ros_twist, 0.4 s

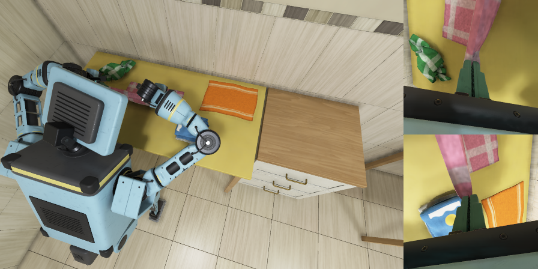R 513 -200 1034, 44 -1 -90, 90 0 44, 2. L 510 142 1033, 44 0 -90, -90 0 -44, 1. Base. Camera 35 -528 1787, 41 12 -90, 27 -96 -1

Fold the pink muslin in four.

right_twist: {linear: {x: -0.087, y: 0.001, z: -0.085}, angular: {x: 0.00, y: 0.21, z: 0.00}}
right_gripper: {position: 0.000}
left_twist: {linear: {x: -0.088, y: 0.002, z: -0.086}, angular: {x: 0.00, y: 0.21, z: 0.00}}
left_gripper: {position: 0.000}
cmd_vel: {linear: {x: 0.000, y: 0.000}, angular: {z: 0.000}}
